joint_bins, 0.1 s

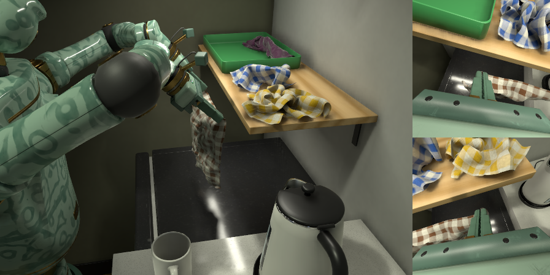R joints 129 14 -103 106 -138 99 70, 531 -24 314, 71 -8 -70, -11 -99 0, 2. L joints 112 48 -84 120 98 -104 -75, 536 188 314, 68 0 -73, 0 -100 0, 2. Torso joints 324. Base. Camera 348 -768 679, 18 86 -48, 98 -21 -1

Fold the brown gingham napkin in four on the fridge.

128 128 128 128 128 128 128 10 128 128 128 128 128 128 128 0 128 128 128 128
